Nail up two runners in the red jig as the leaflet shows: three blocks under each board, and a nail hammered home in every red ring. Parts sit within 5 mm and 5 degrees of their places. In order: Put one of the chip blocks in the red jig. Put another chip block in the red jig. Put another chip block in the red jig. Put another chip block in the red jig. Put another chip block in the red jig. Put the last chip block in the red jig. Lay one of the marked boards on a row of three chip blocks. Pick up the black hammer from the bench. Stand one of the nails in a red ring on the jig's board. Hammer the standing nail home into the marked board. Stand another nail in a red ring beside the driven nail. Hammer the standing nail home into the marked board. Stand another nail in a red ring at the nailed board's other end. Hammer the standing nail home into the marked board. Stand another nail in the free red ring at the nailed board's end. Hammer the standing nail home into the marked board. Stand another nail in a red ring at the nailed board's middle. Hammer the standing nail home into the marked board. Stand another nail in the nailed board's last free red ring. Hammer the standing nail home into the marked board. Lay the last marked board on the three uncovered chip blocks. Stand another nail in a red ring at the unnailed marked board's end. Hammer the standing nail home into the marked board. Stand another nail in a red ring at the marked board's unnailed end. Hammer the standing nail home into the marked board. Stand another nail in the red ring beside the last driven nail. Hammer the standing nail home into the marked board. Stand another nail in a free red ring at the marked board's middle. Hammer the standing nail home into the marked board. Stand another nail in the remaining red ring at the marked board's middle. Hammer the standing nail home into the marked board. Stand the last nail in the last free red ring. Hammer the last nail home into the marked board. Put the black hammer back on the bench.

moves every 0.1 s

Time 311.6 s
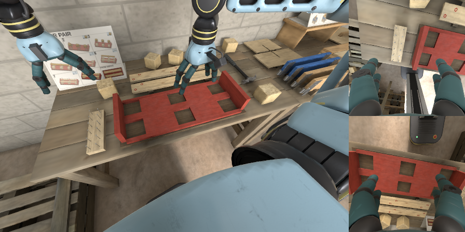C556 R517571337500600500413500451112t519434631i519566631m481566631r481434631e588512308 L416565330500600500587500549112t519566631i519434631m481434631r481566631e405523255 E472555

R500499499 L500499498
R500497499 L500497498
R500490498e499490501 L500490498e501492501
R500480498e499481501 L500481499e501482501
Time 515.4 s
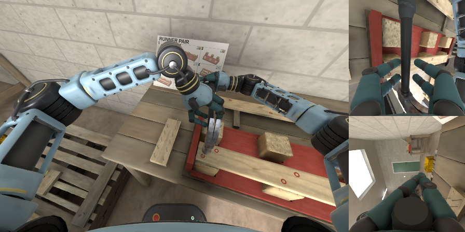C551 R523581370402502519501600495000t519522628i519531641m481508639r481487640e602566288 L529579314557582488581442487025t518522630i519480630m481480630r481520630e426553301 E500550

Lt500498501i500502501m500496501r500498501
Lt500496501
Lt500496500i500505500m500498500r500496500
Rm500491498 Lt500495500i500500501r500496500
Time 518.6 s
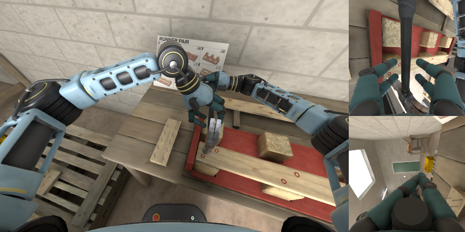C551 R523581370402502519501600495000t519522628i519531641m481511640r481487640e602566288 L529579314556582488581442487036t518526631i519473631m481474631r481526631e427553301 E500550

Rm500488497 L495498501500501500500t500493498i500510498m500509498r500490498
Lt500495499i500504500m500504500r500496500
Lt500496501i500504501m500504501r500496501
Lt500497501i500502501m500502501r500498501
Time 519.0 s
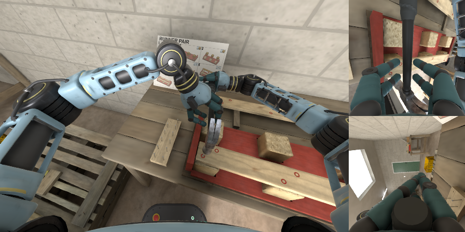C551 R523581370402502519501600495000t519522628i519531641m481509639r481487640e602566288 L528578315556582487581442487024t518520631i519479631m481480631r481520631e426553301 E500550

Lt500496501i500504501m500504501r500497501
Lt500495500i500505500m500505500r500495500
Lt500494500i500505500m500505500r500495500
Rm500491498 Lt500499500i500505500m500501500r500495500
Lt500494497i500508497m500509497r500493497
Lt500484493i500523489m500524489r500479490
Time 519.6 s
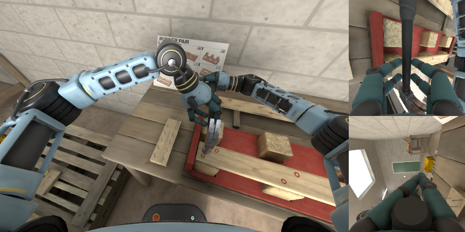C551 R523581370402502519501600495000t519522628i519531641m481511640r481487640e602566288 L528578315556582487581442487015t518515631i519484631m481483631r481515631e426553301 E500550

Lt500476487i500534479m500535479r500467480
Lt500474486i500537476m500537476r500465477
Li500536477
Lr500466478
Rm500488497 Lt500476487
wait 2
Lt500487495i500520491m500520491r500481492
Lt500500501i500499500m500501500r500501500
Lt500502500i500498500m500498500r500502500
Lt500504500i500496500m500496500r500504500
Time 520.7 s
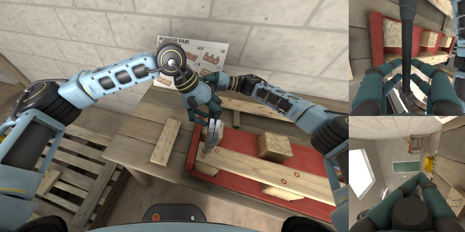C551 R523581370402502519501600495000t519522628i519531641m481509639r481487640e602566288 L528578315556582487581442487017t518516631i519483631m481482631r481516631e426553301 E500550

Lt500510500i500491500m500491500r500510500
Rm500491498 Lt500511500i500491500m500491500r500510500
Lt500507500i500494500m500494500r500507500
hold
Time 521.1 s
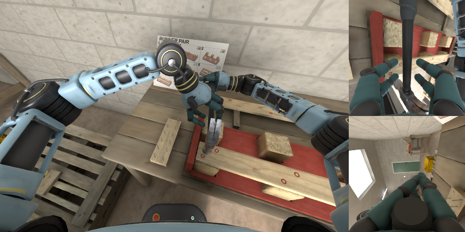C551 R523581370402502519501600495000t519522628i519531641m481511640r481487640e602566288 L528578315556582487581442487036t518526631i519474631m481474631r481525631e426553301 E500550

hold
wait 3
L500500500500500501500t500498500i500504499m500504499r500497500
Lt500493498i500511497m500511497r500490498
Rm500488497 L500501500t500495500i500505500m500505500r500496500
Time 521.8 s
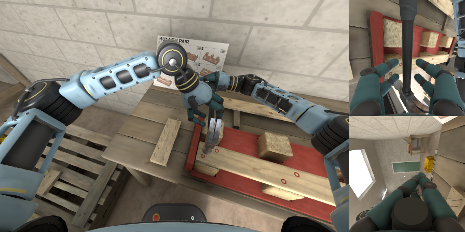C551 R523581370402502519501600495000t519522628i519531641m481512640r481487640e602566288 L529578315556582487581443487030t518524631i519478630m481477630r481523630e427553301 E500550

Lt500496501i500503501m500504501r500496501
Rm500488497 L499500499t500498501i500502501m500502501r500497501
Lt500496500i500504500m500504500
Lt500495500i500504500m500505500r500495500
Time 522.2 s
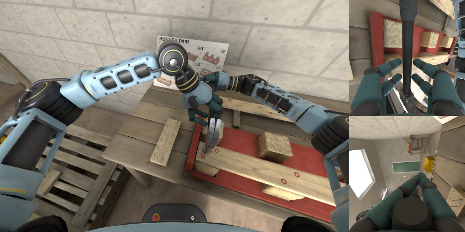C551 R523581370402502519501600495000t519522628i519531641m481509639r481487640e602566288 L529579315555582487581443487021t518519631i519482631m481482631r481518631e427553301 E500550

Lt500495500i500504500m500505500r500495500
Lt500499500i500501500m500501500r500499500
Rm500491498 Lt500490495i500516493m500516493r500484493
Lt500481491i500529485m500530484r500471484
Lt500475486i500536477m500537476r500463476
Lt500476488i500535478m500536477r500465478
Rm500489497
Lt501477488
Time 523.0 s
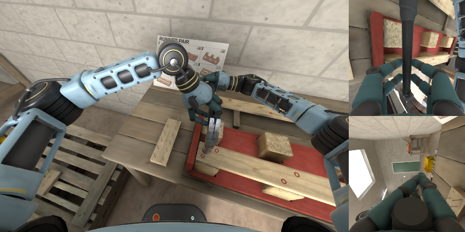C551 R523581370402502519501600495000t519522628i519531641m481511640r481487640e602566288 L529579315555582487581443487013t518515630i519486630m481485630r481515630e427553301 E500550

Rm500489497
hold
Rm500490497
Rm500492498
hold
Rm500494499
Rm500494499 L498498499
R499498498496500500500m500492498
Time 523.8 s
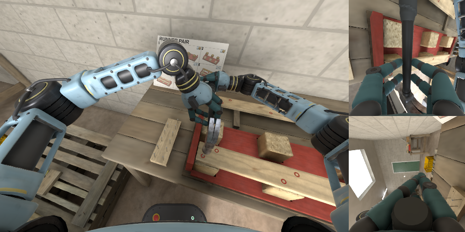C551 R523581370402502519501600494000t519522628i519531641m481510640r481487640e602566288 L529579315555582487581443487013t519515630i519486630m481485630r481515630e427553301 E500550

Rm500492498
Rm500491498
R499499499
R499500499500500500500t500506496i500487499m500504501r500497500
Rt500484507i500500499m500516501r500484500
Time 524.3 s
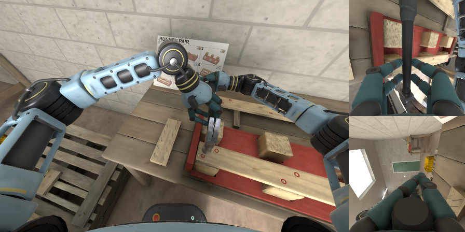C551 R523581370402502518501600496000t519521628i519531641m481512640r481487640e602566288 L528579315555582487581443487013t519515630i519486630m481485630r481515630e427553301 E500550

Rt500456512i500517497m500534498r500469499 L499499498
R499499498t500431507i500528493m500543494r500455493
Rt500430496i500530492m500537492r500461490
Rt500454491
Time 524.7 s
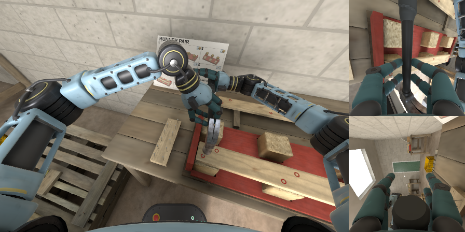C551 R523581370402502518501600495081t519456638i519553636m481552637r481447637e602566288 L529579315555582487581443487013t519515630i519485630m481485630r481515630e427553301 E500550

Ri500513495m500514494r500487494
hold
hold
R498499495501500500500
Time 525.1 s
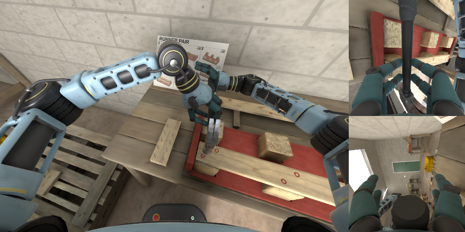C551 R523581370402502518501600495112t519434631i519565632m481565631r481435631e602566288 L529579315555582487581443487013t519515630i519485630m481485630r481515630e427553301 E500550

R497499490
R496499482502499501500e508499494 Lt500478489
R495498477503499501500 Le499496500
R495498481
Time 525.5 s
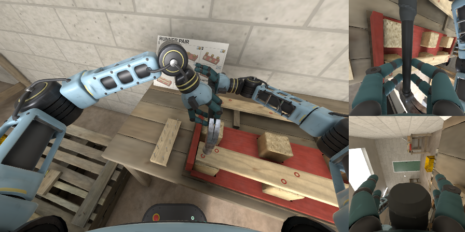C551 R522581365402501518500600497112t519434631i519565631m481566631r481434631e605566285 L529579315555582487581443487013t519515630i519485630m481485630r481515630e427553301 E500550

R497499489
hold
R499499499500499500500
hold
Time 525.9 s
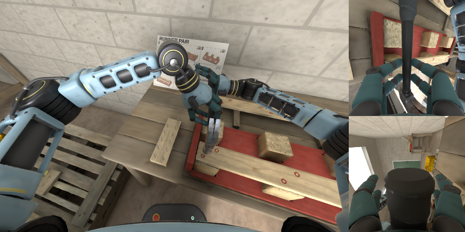C551 R522580363402500518500600498112t519434631i519565631m481566631r481434631e607566284 L529579315555582487581443487013t519515630i519485630m481485630r481515630e427552301 E500550

hold
R499499498
Rt500515506i500493503m500494503r500507503
Rt500544509i500477508m500475509r500523508
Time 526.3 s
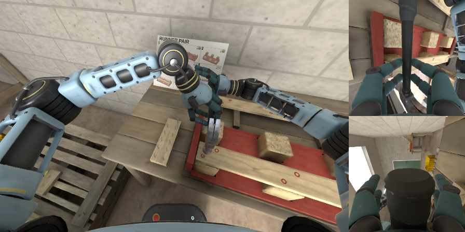C551 R522580363402500517500600498111t519437633i519564632m481565631r481435632e607565284 L529579315555582487581443487013t519515630i519485630m481485630r481515630e427552301 E500550

Rt500569502i500458509m500457509r500542509
Rt500581482i500456505m500450505r500549505
Rt500560477i500464501m500466501r500534501
Rt500531483m500483499r500516500
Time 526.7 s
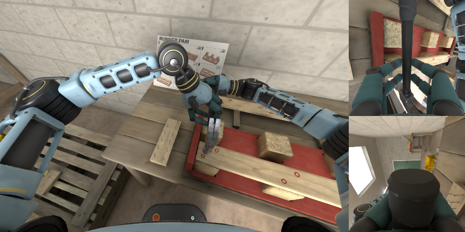C551 R522580363402500517500600498000t519519629i519529641m481516640r481484640e607565284 L529579315555582487581443487013t519515630i519485630m481485630r481515630e427552301 E500550

Rt500517489m500493499r500506499 Li501535477m501536476r501465478
Rt500516487i500479498m500494499r500505499
Rt500518486m500493499
Rt500519485i500474497m500496500
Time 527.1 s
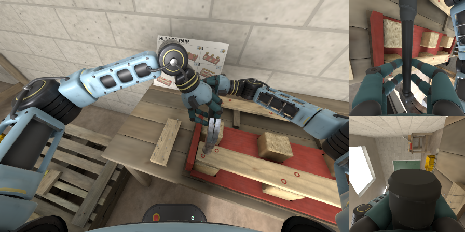C551 R522580363402500517500600498000t519520629i519530641m481511640r481489639e607566284 L529579315555582487581443487013t519515630i519485630m481485630r481515630e427552301 E500550

Rt500522483i500473497m500496499r500501500
Rt500524481i500468495
Rt500525479i500466494m500497499
Rt500526478i500464493
Rt500527477i500461492m500497500
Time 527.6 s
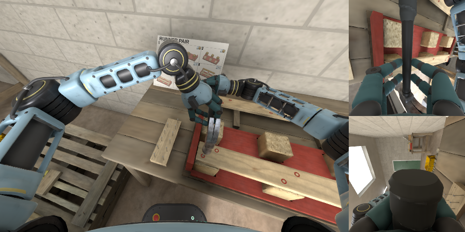C551 R522580363402500517500600498000t519520629i519530641m481509639r481489639e607566284 L529579315555582487581443487013t519515630i519485630m481485630r481515630e427552301 E500550

Rt500528475i500459491
Ri500456490m500498500
Rt500528475m500499500
Rt500528474i500452488
hold
Rt500529473i500448485
hold
Rt500529472i500444482
Rt500530472 Lt499479490i501535477m501536476r501465478
Rt500530471i500441479
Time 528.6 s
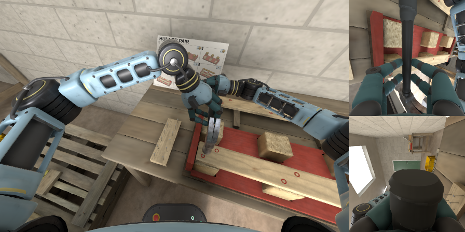C551 R522581363402500517500600499000t519521628i519530641m481513640r481489639e607566284 L529579315555582487581443487013t519515630i519485630m481485630r481515630e427552301 E500550

Ri500442481m500496499
Rt500531470i500440479
Rt500531469i500442480
Ri500439478m500494498
Rt500532468i500441480m500494498
Ri500440477
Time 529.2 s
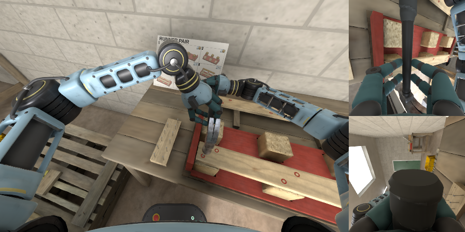C551 R522580363402500517500600498000t519520629i519529641m481508639r481489639e607566284 L529579315555582487581443487013t518515630i519485630m481485630r481514630e427552301 E500550

Rt500533467m500494498
Rt500533466
Ri500440477
Rt500533465i500442479m500498500
Ri500440477
Ri500442479m500499500
Ri500440477m500499500
Rt500534465i500442479m500499500
Ri500440477
Ri500442479m500499500
Rt500534465i500440477m500500501
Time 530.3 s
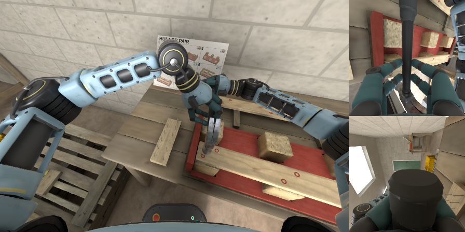C551 R522580363402500517500600499000t519520629i519529641m481508639r481489640e607566284 L529579315555582487581443487013t518515630i519485630m481485630r481514630e427552301 E500550

Ri500442479m500500501
Ri500440477m500502501
Ri500442479m500502500
Ri500440477m500501500
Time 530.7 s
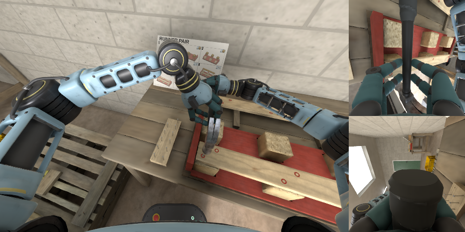C551 R522581363402500518500600499000t519520629i519529641m481514640r481489640e607566284 L529579315555582487581443487013t518515630i519485630m481485630r481515630e427552301 E500550

Ri500442479
Ri500440477
Ri500442479
Ri500440477m500497499
Ri500442479m500496499
Ri500440477m500495499
Ri500442479m500494499
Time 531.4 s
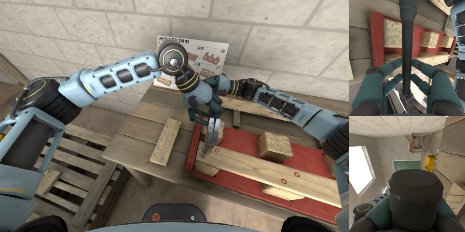C551 R522580363402500517500600498000t519520629i519529641m481513640r481489640e607566284 L529579315555582487581443487013t518515630i519485630m481485630r481514630e427552301 E500550

Ri500440477m500494499
Ri500442479m500494499
Ri500440477
Ri500442479
Ri500440477
Ri500442479
Ri500440477
Ri500442479
Ri500440477
Ri500442479
Ri500440477
Ri500442479 Lt501484493i500528484m500529483r500473485
Ri500440477m500497499 Lt500495498i500510496m500511496r500490496
Ri500442479 Lt500501500i500499500m500499500r500501500
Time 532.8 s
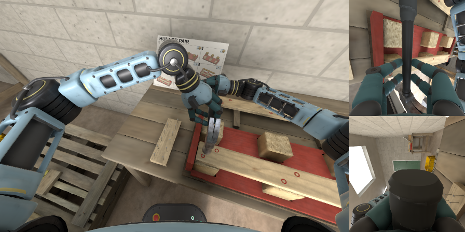C551 R522581363402500518500600499000t519520629i519529641m481510640r481489640e607566284 L529579315555582487581443487013t518515630i519485630m481485630r481515630e427552301 E500550

Ri500440477 Lt500503500i500497500m500497500r500503500
Ri500442479 Lt500505500i500496500m500496500r500505500
Ri500440477m500496499 Lt500510501i500490500m500490500r500512500
Ri500442479m500495499 Lt500509501
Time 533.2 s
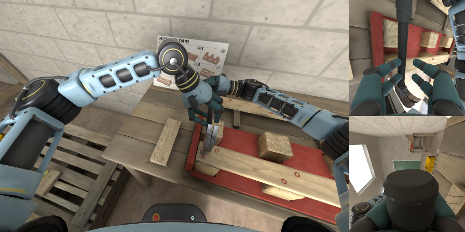C551 R522581363401499517500600501000t519520629i519529641m481513640r481489640e606566284 L529578315555582487581443487022t518519630i519481631m481481631r481519631e427552301 E500550

Ri500440477 Li500493500r500507500
Ri500442479m500491498 Lt500503500
Ri500440477
Ri500442479m500490498 L497498499m500499500
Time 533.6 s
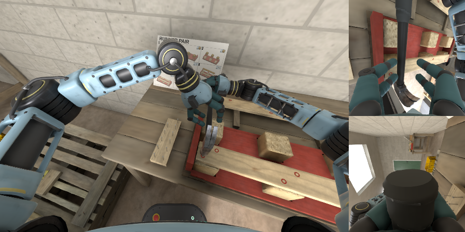C551 R522581363402499517499600502000t519520629i519529641m481512639r481489640e606566284 L529578315555582487581443487038t518527631i519473631m481473631r481527631e427552301 E500550

Ri500440477m500490498 L489489501
Ri500442479m500490498 L480479503t501506500i500493500m500494500r500507500
Ri500440477m500493499 L473472503499498500500t501511500i500489500m500490500r500511500
Ri500442479m500493499 L472472501497495501500
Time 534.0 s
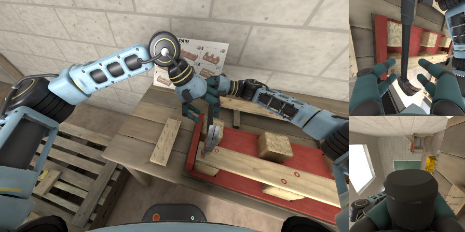C551 R522581363402499517499600502000t519520629i519529641m481511640r481489640e606566284 L523573316556582487581443488049t519533631i519468631m481468631r481532631e423550300 E500550

Ri500440477 L478485497493490502500t500505500m500494500
Ri500442479 L485499493490485502500
Ri500440477m500491498 L489510490488482502500
Ri500442479m500491498 L490513489488481502500
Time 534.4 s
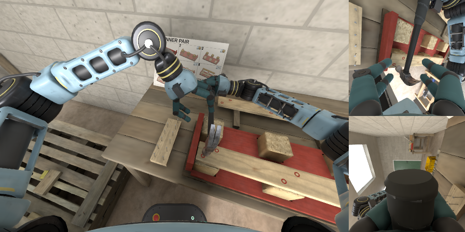C551 R522581363402499517499600502000t519520629i519529641m481513640r481489640e606566284 L517570315556582488583444506059t519538631i519462631m481463631r481538631e417549298 E500550

Ri500440477m500491498 L490514488488481502500
Ri500442479m500490498 L491514488487481502500
Ri500440477 L491515488487481503500
Ri500442479 L491514488487481503500
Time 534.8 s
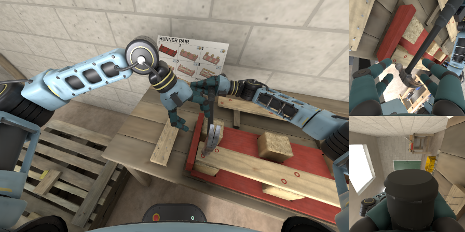C551 R522581363402499517499600502000t519520629i519529641m481512640r481489640e607566284 L514575311557581489579449534059t519538631i519462631m481462631r481538631e412551296 E500550

Ri500440477 L491514488488481503500
Ri500442479m500489497 L491514488488481502500
Ri500440477 L491514488488481502500
Ri500442479 L490514488488481502500
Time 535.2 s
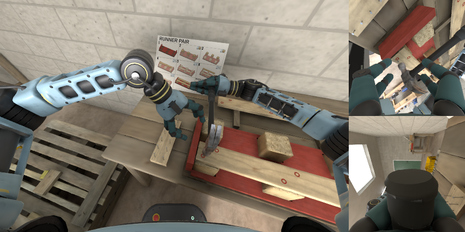C551 R522581363402499517499600502000t519520629i519529641m481510639r481489640e606566284 L512581308558581490569458559059t519538631i519462631m481462631r481538631e407552294 E500550

Ri500440477m500491498 L490514488487481502500
Ri500442479m500490498 L491514489487481502500
Ri500440477 L491514489487481502500
Ri500442479m500491498 L491514488488481503500
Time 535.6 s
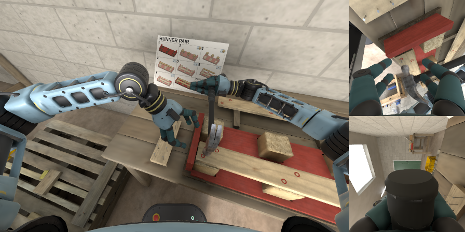C551 R522581363402499517499600502000t519520629i519529641m481510640r481489640e607566284 L509586304558581491554470579059t519538631i519462631m481462631r481538631e403554291 E500550

Ri500440477m500492498 L491514488488481503500
Ri500442479m500491498 L491514488488481503500
Ri500440477m500492498 L491514489488481502500
R499499498i500442479 L491514489488481502500
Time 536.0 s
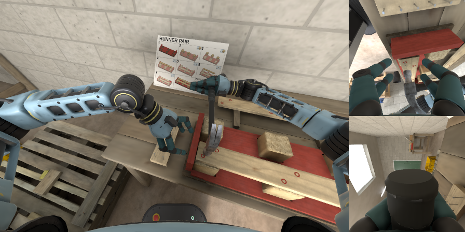C551 R522581363402499517499600502000t519520629i519529641m481511640r481489640e607566284 L506591300557582493534484593059t519538631i519462631m481462631r481538631e400555288 E500550

R499505497492501500500i500440477 L491514489488481502500
R499511496489502501500i500442479 L492513489488482502500
R500511497489502501500i500440477 L494509492492488502500
Ri500442479 Le499498499
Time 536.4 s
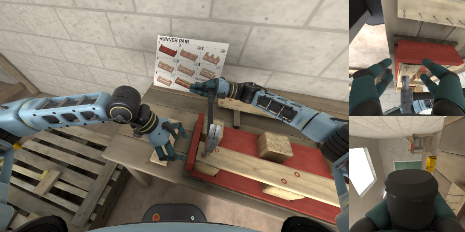C551 R522583362402498519498600497000t519520629i519529641m481510640r481489640e607568283 L503595297557582494514497599059t519538631i519462631m481462631r481538631e397556286 E500550

R500501498494501499500i500440477
Ri500442479 L499499499500500500500
R499498498i500440477
Ri500442479m500493498
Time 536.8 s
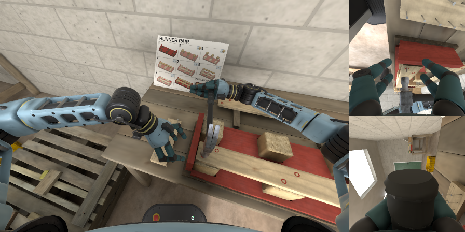C551 R522584362402499520498600495000t519520629i519529641m481510639r481489640e607568283 L503596297557582494512499599059t519538631i519462631m481462631r481538631e396555286 E500550

Ri500440477
Ri500442479
Ri500440477m500492498 L500500499
R499497498i500442479m500493499
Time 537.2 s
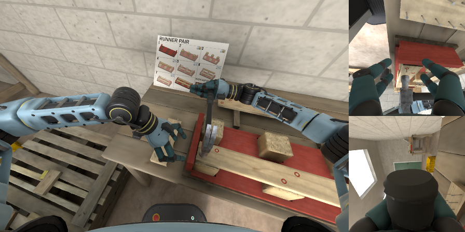C551 R522584362402499520498600496000t519520629i519529641m481509639r481489640e607568283 L503596297557582494512499599059t519538631i519462631m481462631r481538631e396555286 E500550

Ri500440477
Ri500442479m500492498 L500500498
R500498499i500440477m500491498
Ri500442479
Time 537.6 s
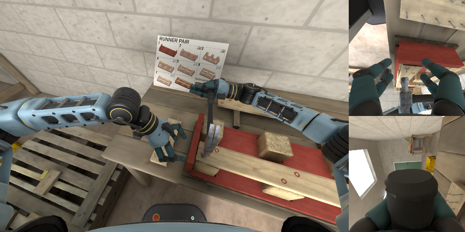C551 R522584362402499520498600496000t519520629i519529641m481511640r481489640e607568283 L503596297557582494512499599059t519538631i519462631m481462631r481538631e397555286 E500550

Ri500440477m500492498
R500473500491499502500i500442479m500491498
R501426502483499508500i500440477
R498447502493499506500i500442479
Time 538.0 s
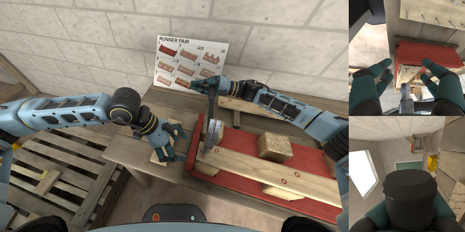C551 R522576363402496519495599491000t519520629i519529641m481512640r481489640e608565283 L503596297557582494512499599059t519538631i519462631m481462631r481538631e396555286 E500550

R491540501520501498500i500440477e484525506
R487604499535503492500i500442479m500492498e472551507
R490591499528503494500i500440477m500495499 L500500501
R499502499499501500500i500442479
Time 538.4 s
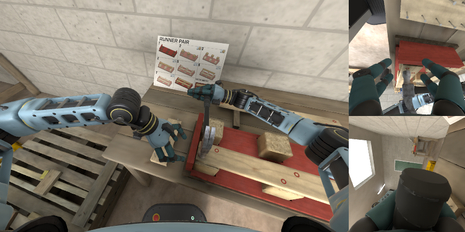C551 R519593364402493519497598517000t519520629i519529641m481504638r481489640e602575285 L503597297557582494512499599059t519538631i519462631m481462631r481538631e397556286 E500550

R508402498467498506500i500440477m500504501
R509407497472498506500i500442479
R499508497505501499500t500534465i500445481m500503500e497504502
R491590498527503493500i500462492m500498499e477541505
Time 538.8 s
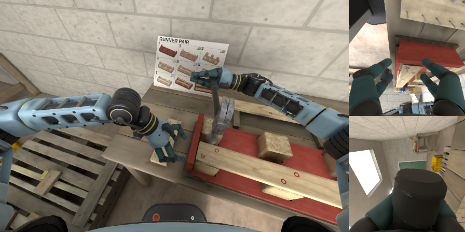C551 R521573364402493519492600498000t519520629i519529641m481510640r481489640e607566285 L503596297557582494512499599059t519538631i519462631m481462631r481538631e397556287 E500550

R491589500526503493500i500460491m500501500
R499503500500501499500i500455489m500501500
R509402498468498506500
R509406497472498506500i500449486
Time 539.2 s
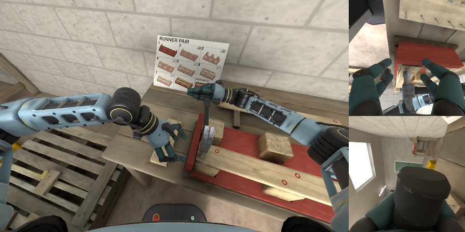C551 R519589363402494520496599511000t519522628i519531641m481510640r481488640e605570283 L503596297557582494512499599059t519538631i519462631m481462631r481538631e397555285 E500550

R499509497505500499500i500449487e496505501
R490590498527502493500i500458491m500492499e476543505
R491588500526502494500m500497500e477541503
R499503500500501500500i500453489
